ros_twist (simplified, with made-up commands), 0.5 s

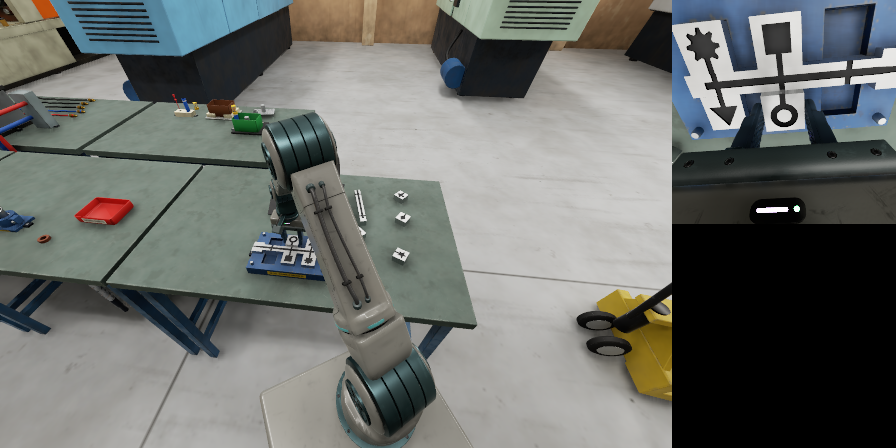R 586 23 60, 0 0 -100, 51 86 0, 44. Base. Camera -2 118 735, 64 -28 -72, -40 -92 0

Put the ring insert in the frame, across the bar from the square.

twist: {linear: {x: -0.002, y: -0.001, z: -0.020}, angular: {x: 0.00, y: -0.01, z: 0.00}}
gripper: {position: 0.034}
cmd_vel: {linear: {x: 0.000, y: 0.000}, angular: {z: 0.000}}
